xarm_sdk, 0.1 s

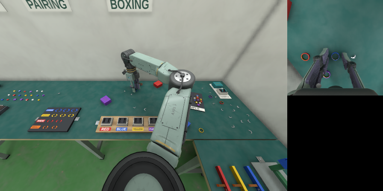R 799 61 22, -7 -12 -99, -87 50 0, 37. Base. Head 0 45. Camera 237 0 506, 71 0 -71, 0 -100 0
arm.set_servo_cartesian([799.2, 60.7, 22.2, 179.9, -8.0, -119.7])
arm.set_gripper_position(260)
base.move(0.0, 0.0, 0.0)
head.move(-0.1, 45.0)

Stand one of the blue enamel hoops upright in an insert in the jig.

arm.set_servo_cartesian([799.3, 60.7, 22.0, 179.9, -8.0, -119.7])
arm.set_gripper_position(147)
base.move(-0.1, 0.0, 0.0)
